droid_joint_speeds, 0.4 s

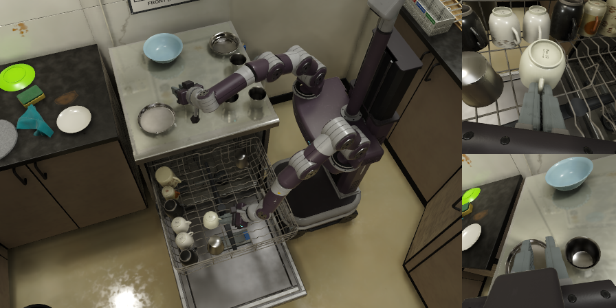R joints -20 39 16 40 120 -86 -74, 627 -192 1034, 32 -80 -50, -95 -26 -20, 21. L joints 11 37 81 37 -56 -32 -152, 577 191 594, 70 -31 -65, -40 -92 0, 7. Torso joints 525. Base. Camera 753 857 2241, -16 -50 -85, -95 31 0

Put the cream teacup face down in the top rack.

[0.11, 0.32, -0.17, -0.27, 0.59, -0.02, 0.21, 0.78, 0.00, 0.00, 0.00, 0.00, 0.00, 0.00, 0.00, 1.00, 0.000, 0.000, 0.000, 0.000]
